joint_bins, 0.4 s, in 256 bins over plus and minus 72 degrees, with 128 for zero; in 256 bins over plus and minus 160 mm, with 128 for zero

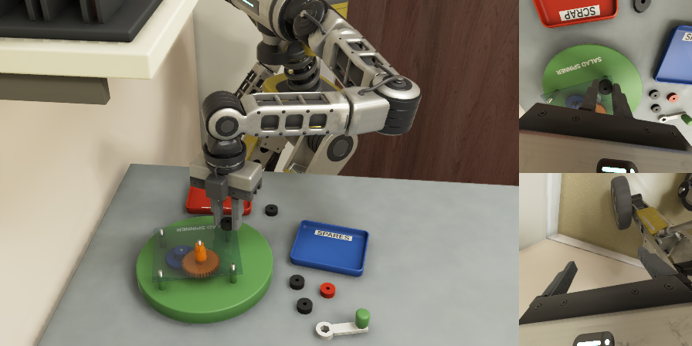R joints -42 9 -1 83 9 -41 0, 42 -272 459, 0 0 -100, 0 100 0, 110. L joints 40 83 -36 100 -95 95 55, 377 464 916, 0 0 -100, -65 76 0, 24. Torso joints 376. Base. Camera 660 1136 1532, -37 -73 -58, -89 45 0

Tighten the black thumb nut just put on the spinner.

128 128 128 128 128 128 128 255 128 128 128 128 128 128 39 0 128 128 128 128
